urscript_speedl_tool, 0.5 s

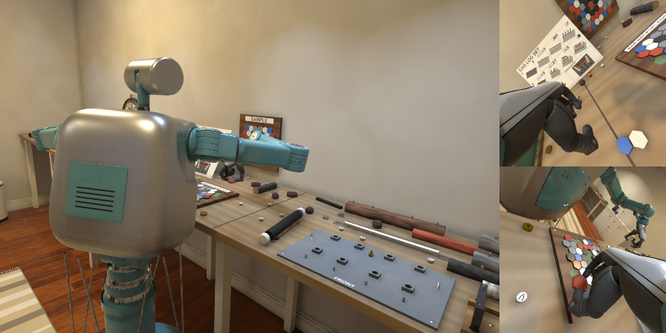R -65 365 1253, -4 100 0, -100 -4 1, 16, tips 17 25 107, 17 67 108, 6 44 63. L -534 331 1460, 3 100 4, -66 4 -75, 23, tips 16 -20 106, 16 -73 107, 7 -43 74. Base. Camera 446, 1 22 97, 100 -5 0

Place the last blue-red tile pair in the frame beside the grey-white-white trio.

speedl(in_tool([-0.022, 0.115, 0.096, -0.01, 0.02, -0.61]), a=5) # right
rq_move(253) # right
set_thumb([0.000, 0.000, 0.000]) # right
set_index([0.000, 0.000, 0.000]) # right
set_middle([0.000, 0.000, 0.000]) # right
speedl(in_tool([0.000, 0.000, 0.000, 0.00, 0.00, 0.00]), a=5) # left
rq_move(193) # left
set_thumb([0.000, 0.000, 0.000]) # left
set_index([0.000, 0.000, 0.000]) # left
set_middle([0.000, 0.000, 0.000]) # left
set_base([0.000, 0.000, 0.000])
